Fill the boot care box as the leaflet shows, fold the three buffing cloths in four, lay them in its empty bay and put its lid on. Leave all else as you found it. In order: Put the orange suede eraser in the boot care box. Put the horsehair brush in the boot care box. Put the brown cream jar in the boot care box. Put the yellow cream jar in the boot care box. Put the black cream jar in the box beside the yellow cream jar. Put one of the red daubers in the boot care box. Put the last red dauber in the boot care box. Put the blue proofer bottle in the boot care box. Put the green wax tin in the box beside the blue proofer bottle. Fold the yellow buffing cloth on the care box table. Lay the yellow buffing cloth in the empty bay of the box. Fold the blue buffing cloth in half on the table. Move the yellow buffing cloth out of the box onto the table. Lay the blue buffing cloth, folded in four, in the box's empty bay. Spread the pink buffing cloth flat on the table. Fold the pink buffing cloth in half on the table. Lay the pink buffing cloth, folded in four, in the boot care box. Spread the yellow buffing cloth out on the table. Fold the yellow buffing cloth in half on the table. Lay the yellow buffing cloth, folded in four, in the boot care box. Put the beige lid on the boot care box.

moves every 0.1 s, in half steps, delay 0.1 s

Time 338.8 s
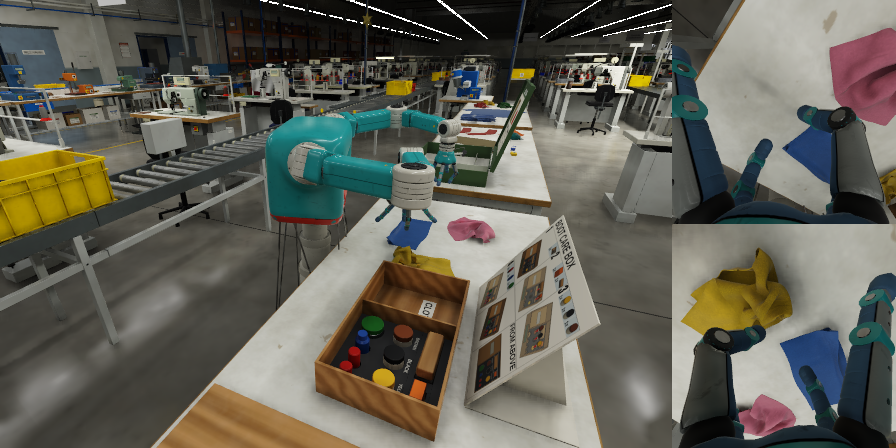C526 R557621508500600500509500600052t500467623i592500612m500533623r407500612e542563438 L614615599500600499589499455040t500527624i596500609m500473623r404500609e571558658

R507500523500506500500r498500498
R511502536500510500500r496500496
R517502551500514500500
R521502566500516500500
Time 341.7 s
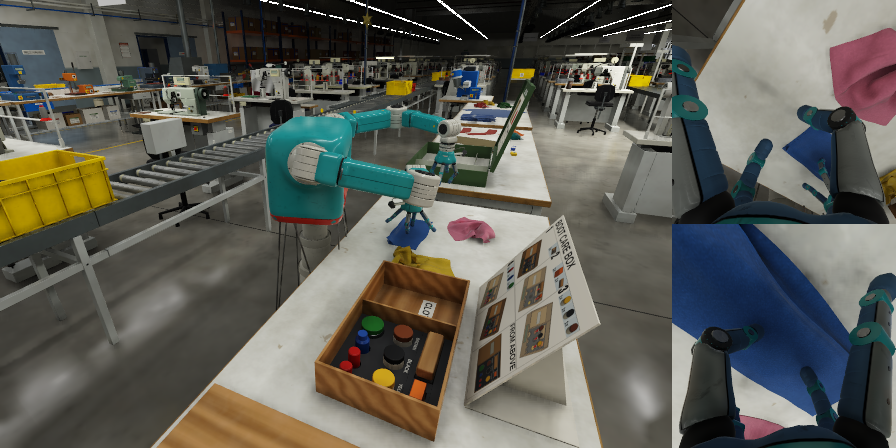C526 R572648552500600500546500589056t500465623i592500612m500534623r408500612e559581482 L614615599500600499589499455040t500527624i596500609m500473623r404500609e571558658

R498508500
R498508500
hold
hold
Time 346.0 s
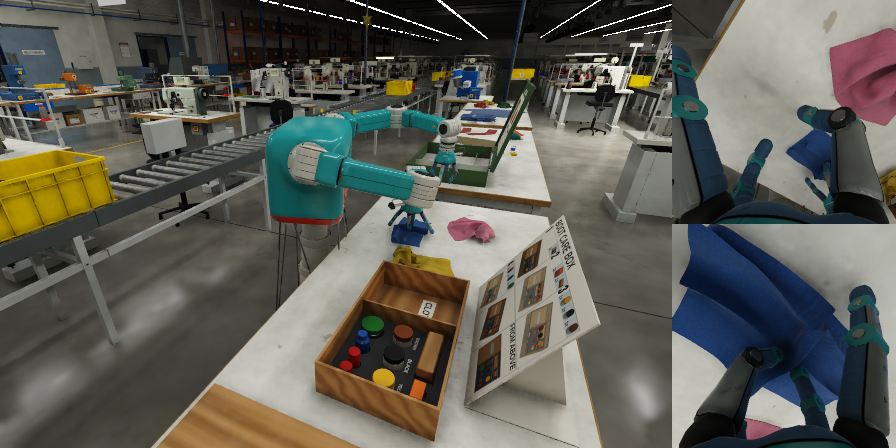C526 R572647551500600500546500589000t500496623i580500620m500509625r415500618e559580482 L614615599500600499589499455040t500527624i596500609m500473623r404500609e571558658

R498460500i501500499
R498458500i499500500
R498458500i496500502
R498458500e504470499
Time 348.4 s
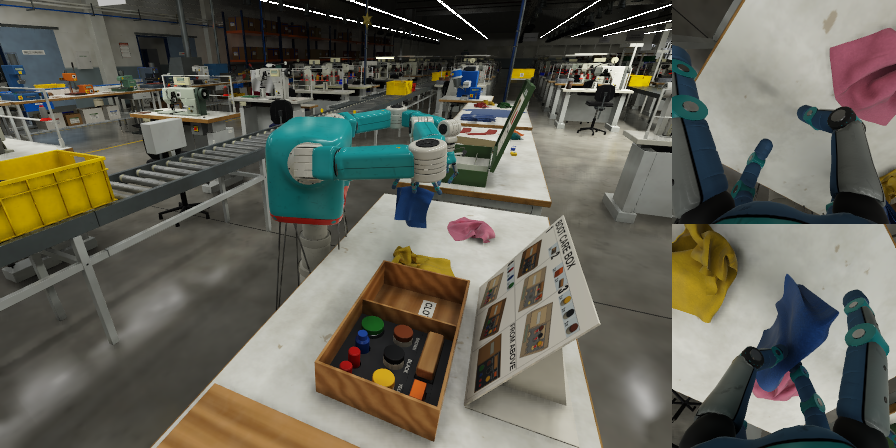C526 R570603537500600500546500589000t500496623i576500622m500509625r415500618e557556466 L614615599500600499589499455040t500527624i596500609m500473623r404500609e571558658

hold
hold
hold
hold
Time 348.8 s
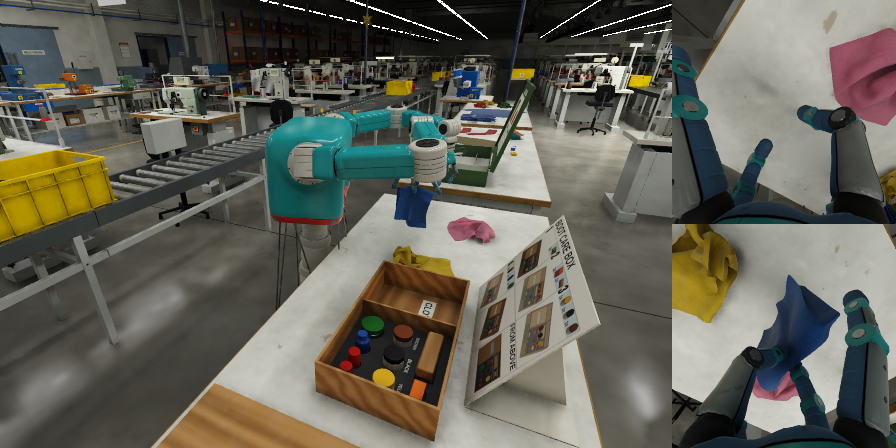C526 R570603537500600500546500589000t500496623i576500622m500509625r415500618e557556466 L614615599500600499589499455040t500527624i596500609m500473623r404500609e571558658

hold
hold
hold
hold
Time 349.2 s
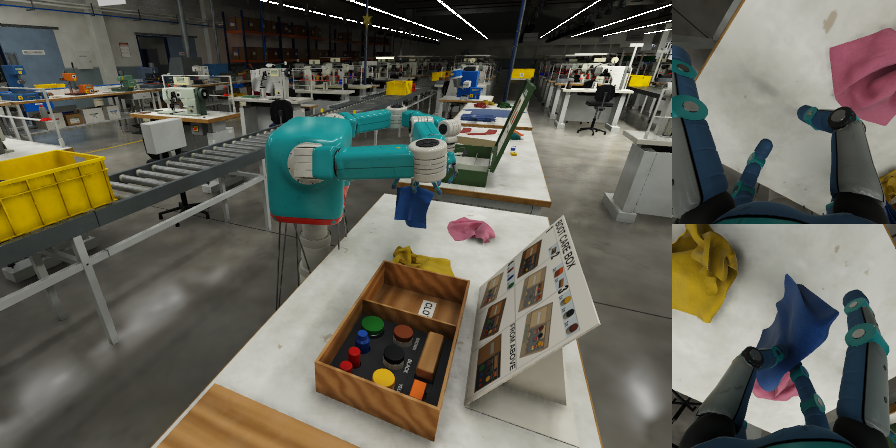C526 R570603537500600500546500589000t500496623i576500622m500509625r415500618e557556466 L614615599500600499589499455040t500527624i596500609m500473623r404500609e571558658

hold
hold
hold
R499496494
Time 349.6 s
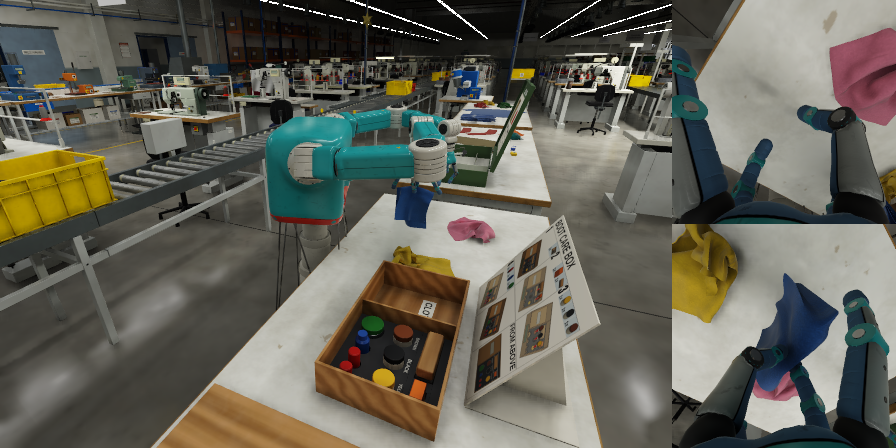C526 R570603537500600500546500589000t500496623i576500622m500509625r415500618e557556466 L614615599500600499589499455040t500527624i596500609m500473623r404500609e571558658

R498494486
R497492475
R496490469500498498500
R497488461
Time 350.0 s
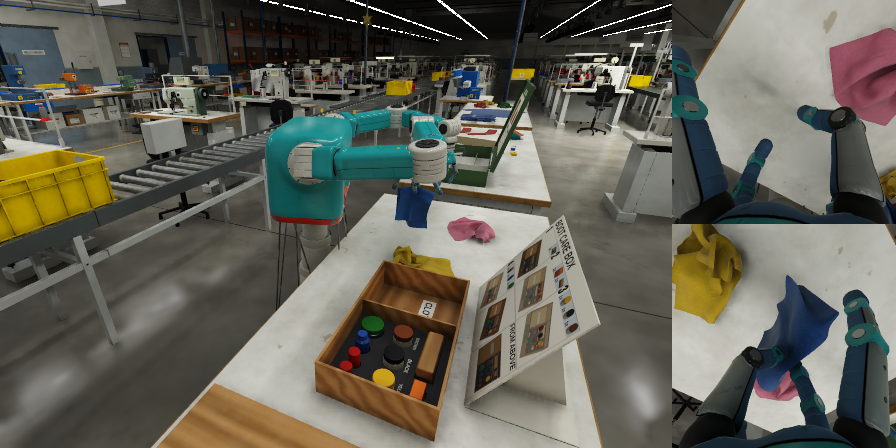C526 R570602534500600500546500589000t500496623i576500622m500509625r415500618e557556463 L614615599500600499589499455040t500527624i596500609m500473623r404500609e571558658

R496486453
R498484443e476488452
R497482437
R495480431
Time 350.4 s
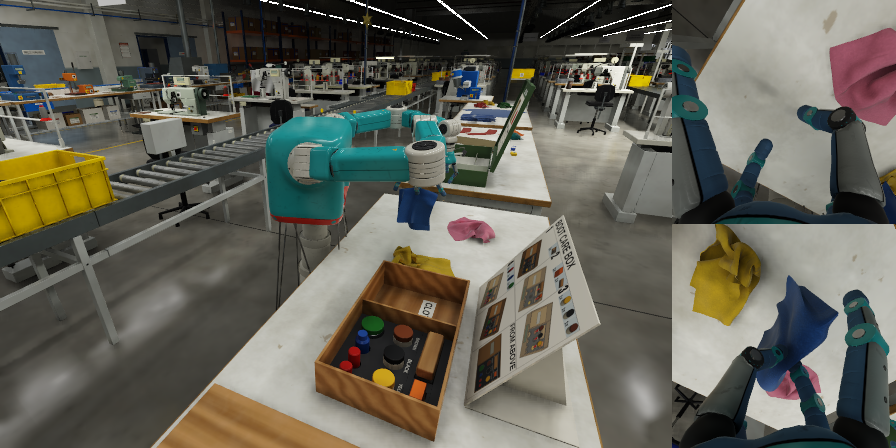C526 R569599522501600500545500589000t500496623i576500622m500509625r415500618e551554451 L614615599500600499589499455040t500527624i596500609m500473623r404500609e571558658

R494480425
R493482420
R493486422
R490488424
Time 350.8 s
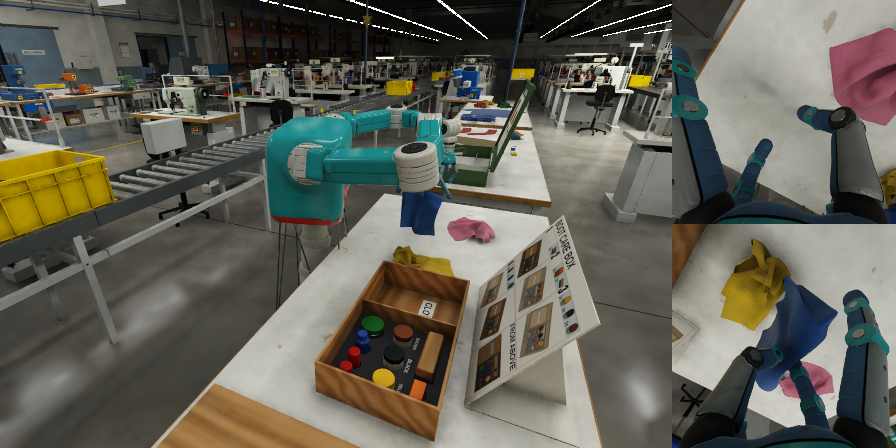C526 R568596508500600501545499589000t500496623i576500622m500509625r415500618e544553441 L614615599500600499589499455040t500527624i596500609m500473623r404500609e571558658

R488488424
R486490423498500500500
R485494421
R484496423
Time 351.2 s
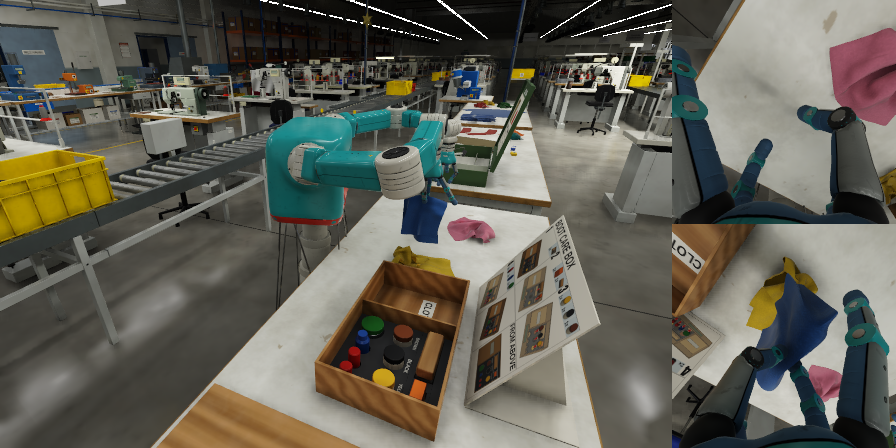C526 R566594489500600500545500589000t500496623i576500622m500509625r415500618e528552426 L614615599500600499589499455040t500527624i596500609m500473623r404500609e571558658

R482496425e431488458
R480498425
R480500425
R480500423
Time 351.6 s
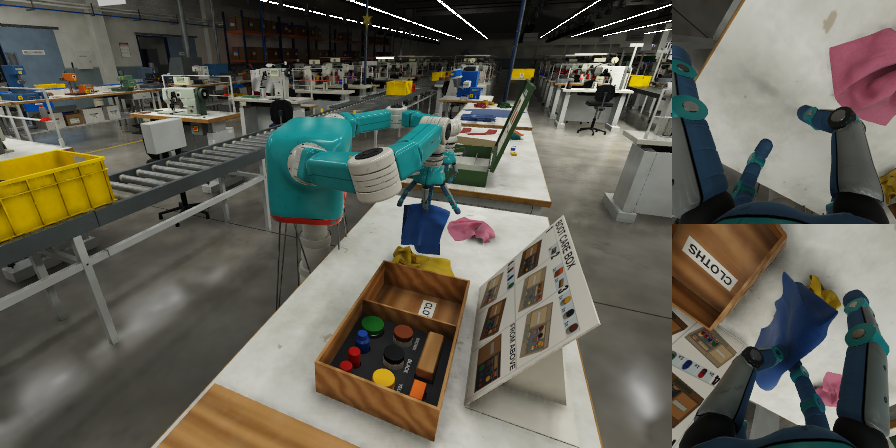C526 R563594474500600500545500589000t500496623i576500622m500509625r415500618e517551419 L614615599500600499589499455040t500527624i596500609m500473623r404500609e571558658

R482498425
R482498429
R483500435
R486498442
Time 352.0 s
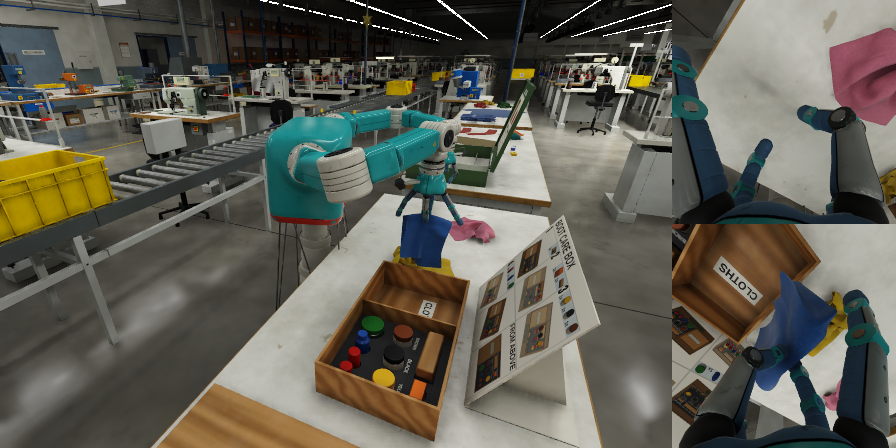C526 R558595456500600500545500589000t500496623i576500622m500509625r415500618e498548414 L614615599500600499589499455040t500527624i596500609m500473623r404500609e571558658

R488498452
R489498460
R490498468
R493498477
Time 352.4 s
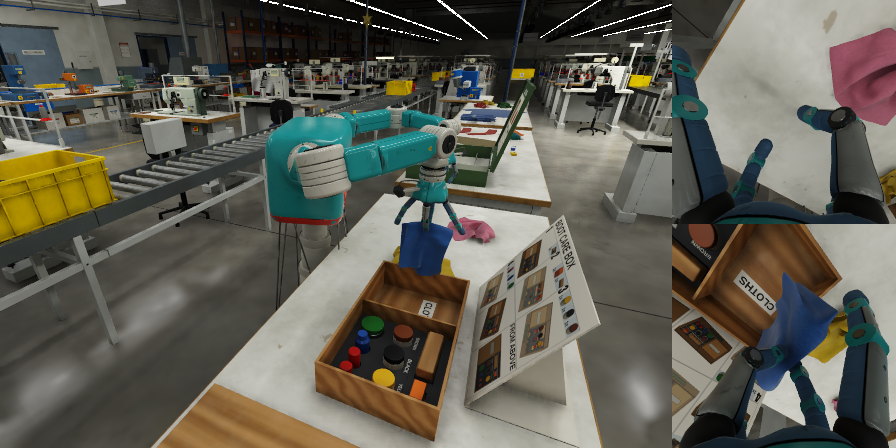C526 R556595446500600500545500589000t500496623i576500622m500509625r415500618e491546413 L614615599500600499589499455040t500527624i596500609m500473623r404500609e571558658

R494498485
R497498494
hold
hold
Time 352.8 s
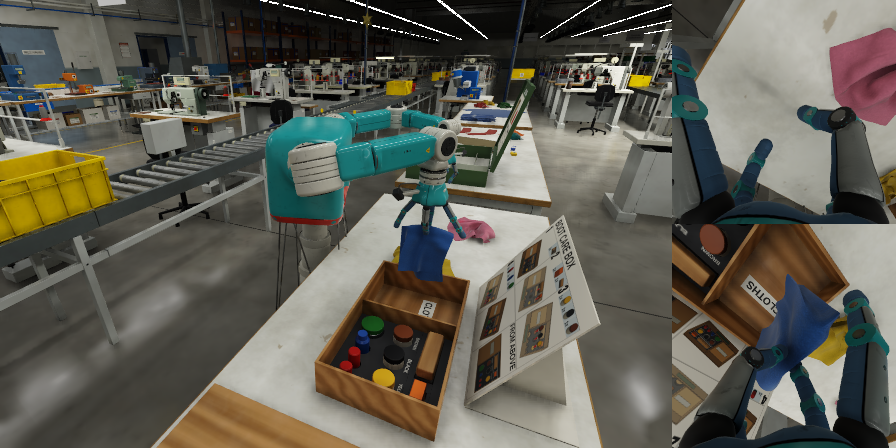C526 R555595443500600500545500589000t500496623i576500622m500509625r415500618e490546413 L614615599500600499589499455040t500527624i596500609m500473623r404500609e571558658

hold
hold
R498496500
hold
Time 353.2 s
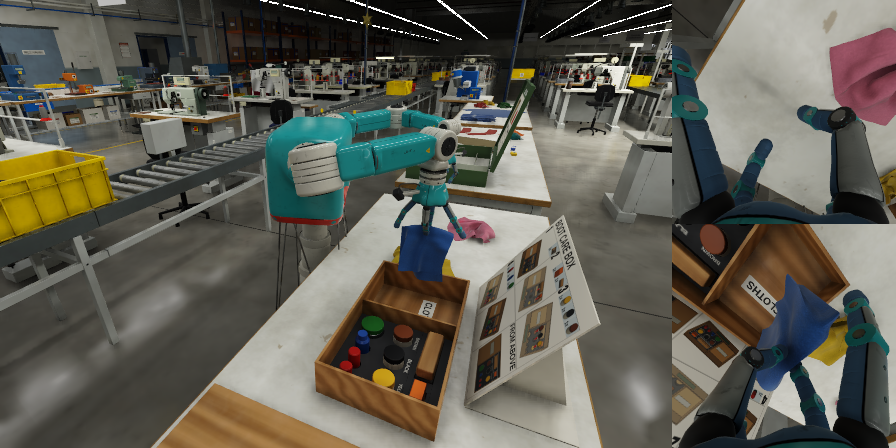C526 R555595443500600500545500589000t500496623i576500622m500509625r415500618e490546413 L614615599500600499589499455040t500527624i596500609m500473623r404500609e571558658

hold
hold
hold
hold
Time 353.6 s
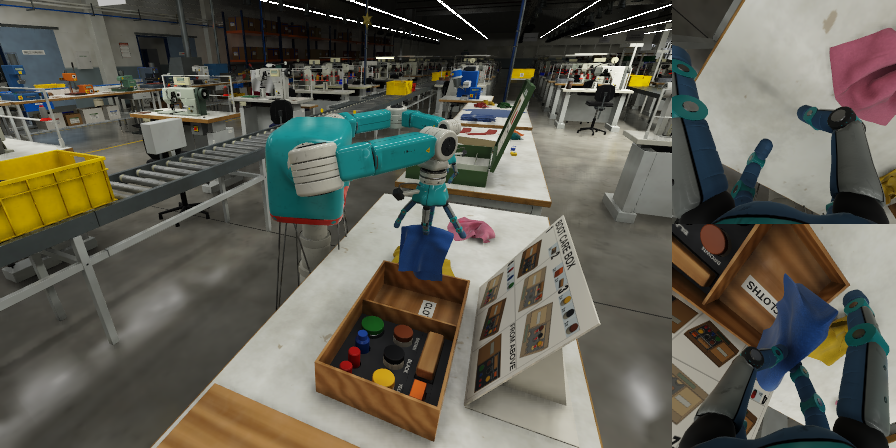C526 R555595443500600500545500589000t500496623i576500622m500509625r415500618e490546413 L614615599500600499589499455040t500527624i596500609m500473623r404500609e571558658

hold
hold
R501498506
R504500513
R509500521
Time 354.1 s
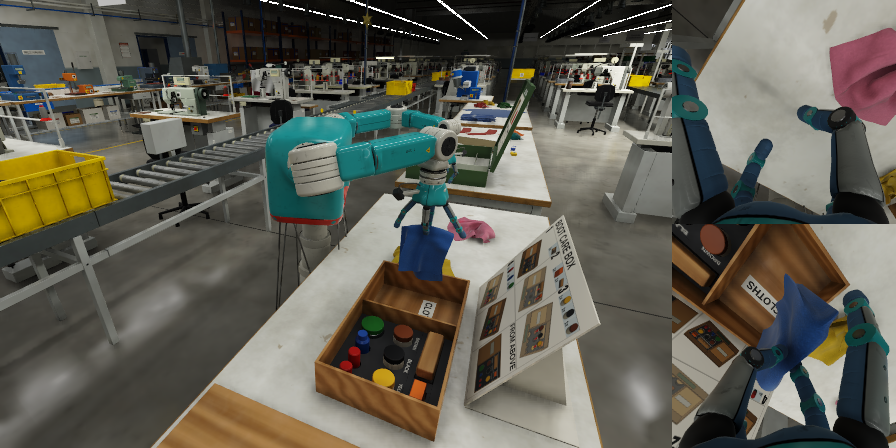C526 R556595444500600500545500589000t500496623i576500622m500509625r415500618e490546413 L614615599500600499589499455040t500527624i596500609m500473623r404500609e571558658

R512500530
R515502538
R518504545
R523504552e553512509
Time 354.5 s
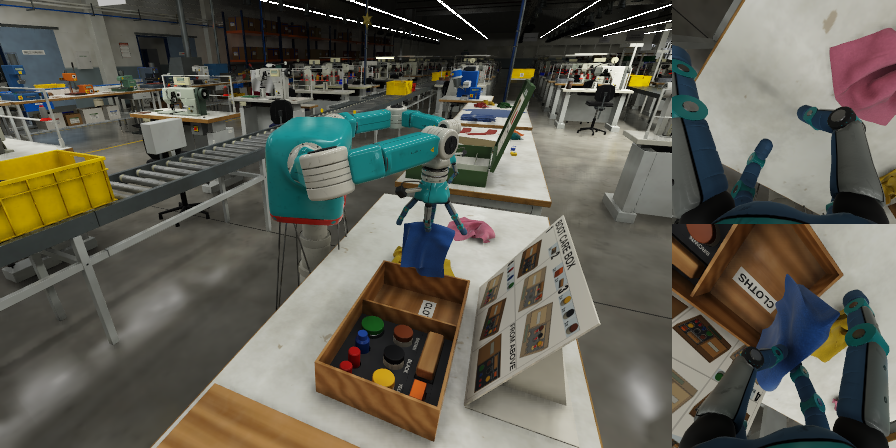C526 R558596450500600500545500589000t500496623i576500622m500509625r415500618e496548413 L614615599500600499589499455040t500527624i596500609m500473623r404500609e571558658

R527506556e561512514
R526508558
R523512554
R519520541
